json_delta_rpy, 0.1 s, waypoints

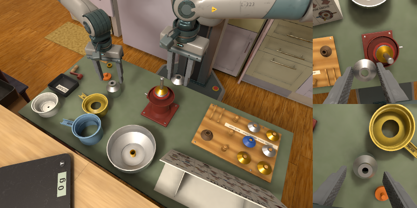R 562 -172 91, 0 0 -100, 35 -94 0, 76. L 534 118 227, 0 0 -100, 0 -100 0, 50. Base. Camera 970 275 716, -51 -28 -82, -50 87 2

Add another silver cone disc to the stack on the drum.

{"right": {"position": {"x": 0.0, "y": 0.5, "z": 0.5}, "rotation": {"roll": 0.1, "pitch": 0.0, "yaw": 0.0}}, "left": {"position": {"x": 6.2, "y": -58.8, "z": -4.0}, "rotation": {"roll": -0.4, "pitch": -0.4, "yaw": 0.5}, "grip": 0.34}, "base": {"forward": -0.1, "left": -0.4, "turn_left": 0.0}}
